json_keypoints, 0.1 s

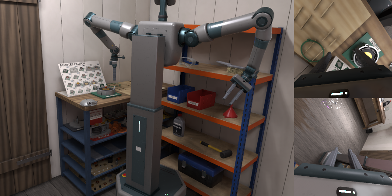R 17 -530 1044, -64 30 -71, -31 74 60, 42. L 217 592 989, -1 0 -100, -73 -68 1, 100. Base. Camera -1506 -943 1470, 80 54 -28, 57 -82 4
{"right": {"points": [93.5, -566.1, 1128.7, 26.2, -552.5, 1025.5, 7.1, -506.7, 1062.7]}, "left": {"points": [217.7, 592.4, 1109.1, 172.9, 551.2, 989.5, 261.0, 633.0, 988.7]}, "base": [0.0, 0.0, 0.000]}

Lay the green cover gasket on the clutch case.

{"right": {"points": [93.2, -565.9, 1129.0, 26.1, -552.4, 1025.5, 6.7, -506.2, 1063.0]}, "left": {"points": [267.9, 630.0, 1094.6, 214.5, 602.7, 974.5, 322.2, 656.2, 974.7]}}
